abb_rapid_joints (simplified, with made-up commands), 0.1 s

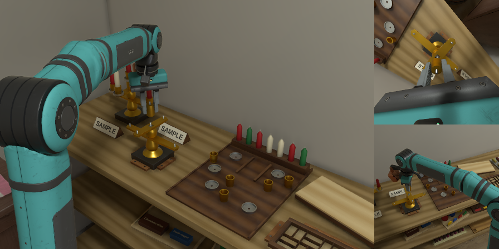R joints -32 4 96 -1 80 -28, 604 336 190, 0 -1 -100, -87 50 0, 26. Camera -79 -537 782, 60 62 -51, 71 -70 -2
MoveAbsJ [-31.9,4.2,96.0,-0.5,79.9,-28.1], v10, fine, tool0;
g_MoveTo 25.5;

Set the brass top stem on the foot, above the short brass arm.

MoveAbsJ [-32.2,4.4,95.9,-0.3,79.9,-28.3], v40, fine, tool0;
g_MoveTo 0.0;
